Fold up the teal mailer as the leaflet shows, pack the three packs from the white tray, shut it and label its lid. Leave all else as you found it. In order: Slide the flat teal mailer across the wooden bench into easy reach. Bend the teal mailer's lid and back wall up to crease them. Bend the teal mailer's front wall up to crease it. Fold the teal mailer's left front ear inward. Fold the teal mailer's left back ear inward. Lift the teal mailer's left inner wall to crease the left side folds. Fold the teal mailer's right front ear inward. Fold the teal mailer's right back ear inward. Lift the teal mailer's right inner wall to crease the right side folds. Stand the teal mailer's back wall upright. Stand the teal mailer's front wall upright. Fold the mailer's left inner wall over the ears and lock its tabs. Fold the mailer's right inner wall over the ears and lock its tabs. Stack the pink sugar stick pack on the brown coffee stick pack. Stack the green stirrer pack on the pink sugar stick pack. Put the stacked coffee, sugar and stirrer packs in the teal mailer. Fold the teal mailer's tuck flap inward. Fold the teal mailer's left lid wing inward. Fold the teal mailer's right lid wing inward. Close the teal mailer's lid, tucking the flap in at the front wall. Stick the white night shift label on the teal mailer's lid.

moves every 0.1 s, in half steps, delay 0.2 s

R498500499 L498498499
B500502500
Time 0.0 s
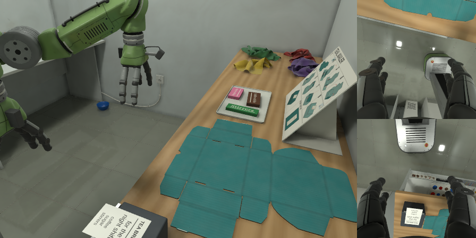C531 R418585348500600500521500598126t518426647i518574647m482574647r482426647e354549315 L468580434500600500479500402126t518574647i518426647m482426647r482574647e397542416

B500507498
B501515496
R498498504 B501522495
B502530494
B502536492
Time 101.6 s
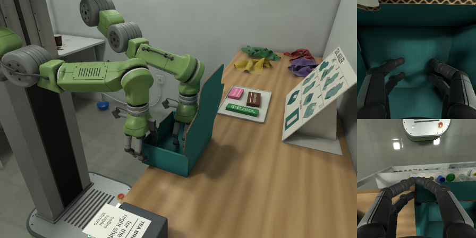C531 R473619402500600501542499591000t519492646i518505646m482534646r482490646e398555417 L509623427500600499543501590050t518534647i518467647m482466647r482532647e453549479

hold
Lr500508501
Lr500508501
hold
Li500498500
Lr500508501
hold
L497514507i500498501m500501500
hold
Li500497501
hold
hold
hold
Li500496501r500507502
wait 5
Li500495501
hold
hold
hold
hold
Li500495502
hold
Lr500508501
hold
Li500494501
hold
Rt500503499m500489500r500512494
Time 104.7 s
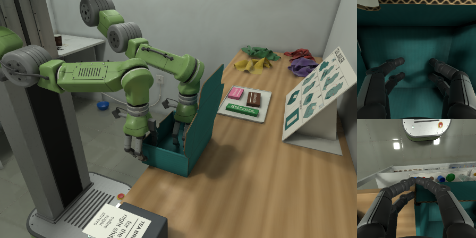C531 R473619402500600501542499591000t519492646i518505646m482534646r482490646e398555417 L509623427501600499543500590051t519534647i518467647m482467647r482534647e453549479

Rm500491501r500515492
Rm500492502r500515493
Ri500496498m500496501 Li500494501
hold
Lm500499500
Rm500496500 Li500493501
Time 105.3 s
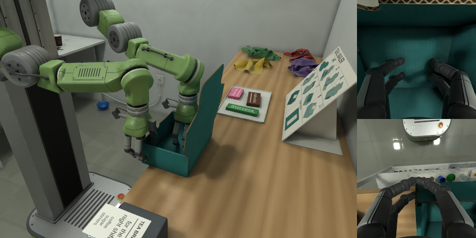C531 R473619401500600501542499591000t519492646i518505646m482530648r482492645e398555417 L509623427501600499543500590051t519534647i518467646m482466646r482534647e453549479

Lr500507501
R501500503 Li500493502
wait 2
R500498500 L497518507
R499496497 L497522507i500492501
R497496496 L495524506
R496496494 L496528505
R497496492 L496532505
R497496492 L497534507i500492502r500506502
R498496490m500491499r500507496 L497538507
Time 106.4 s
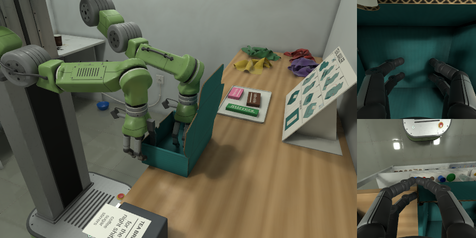C531 R472618400500600501542499591000t519492646i518505646m482534649r482496643e397555416 L509623427501600499544500590051t519534646i518467646m482466646r482535646e453549479

R498498490m500489498r500505497 L497542507
R499498488r500503498 Lm500500501
R499500488r500503498 Lr500505502
R501500489m500489499r500508495 Lt499500501i500492503
Rr500508495
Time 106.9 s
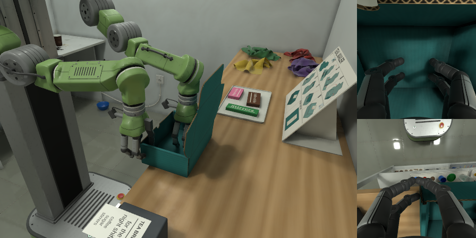C531 R471617399500600501542499591000t519492646i518505646m482537650r482501641e397555416 L509623427501600499544500590051t519534646i518466646m482466646r482535646e453548478

Li500491503
Rm500486498r500506496 Lr500505502
Rm500485498r500507495
hold
hold
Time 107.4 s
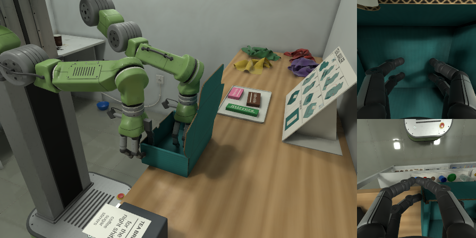C531 R470617398500600501542499591000t519492646i518505646m482540650r482506638e396555416 L509623427501600499543500590051t519534647i518467646m482466646r482535646e453548478

R502500492m500484498r500506496 Lt499499500r500504502
R500498491
R498496490 Li500490503
R498496490
R496496489
R497498488499500502500r500505496
R496500485r500506496
